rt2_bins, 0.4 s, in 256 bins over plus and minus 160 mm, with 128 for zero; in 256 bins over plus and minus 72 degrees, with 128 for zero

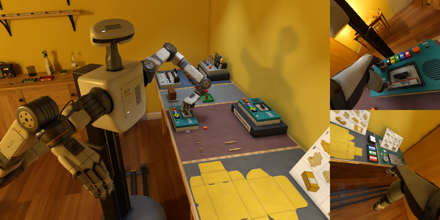R 326 -502 423, 0 0 -100, 100 0 0, 96, tips 15 -12 123, 21 106 124, 4 106 125, -13 107 122, -28 104 102. L 200 506 84, -8 -7 -99, 64 76 -11, 33, tips 15 -23 125, 23 -71 125, 6 -71 125, -10 -40 66, -22 -39 59. Base. Camera 731 -831 891, -41 78 -48, 90 44 -5

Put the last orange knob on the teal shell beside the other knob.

0 128 128 128 128 128 128 0 128 128 128 128 128 128 128 128 128 128 128 128 128 128 128 200 108 117 133 124 145 168 128 128 128 128 128 128 128 128 128 128 128 128 128 128 128 128 128 128
